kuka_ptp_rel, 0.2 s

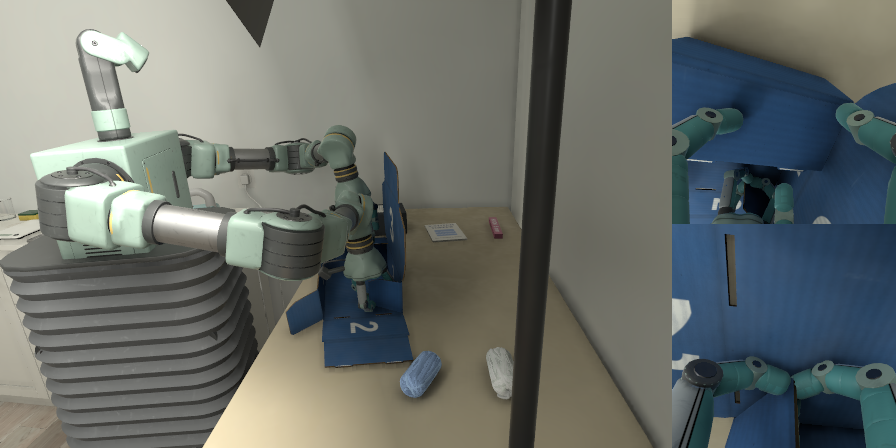R joints 79 16 -93 90 102 -99 39, 526 -33 777, 13 -1 -99, 39 92 4, 3, tips 0 -4 127, 4 10 127, -9 9 126. L joints 78 35 -71 106 -147 121 74, 521 147 894, 19 -5 -98, 66 74 9, 89, tips 0 56 147, 40 -23 146, -48 -27 146. Torso joints 295. Base. Camera 478 -876 1273, -2 95 -32, 100 -1 -9

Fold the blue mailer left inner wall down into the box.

R: GRIP(0.0)
L: PTP_REL {A1 1.00, A2 0.36, A3 -1.23, A4 -3.44, A5 2.44, A6 0.90, A7 8.36}
L: GRIP(99.0)
L: SET_index({index_x 4.6, index_y -2.3, index_z 0.2})
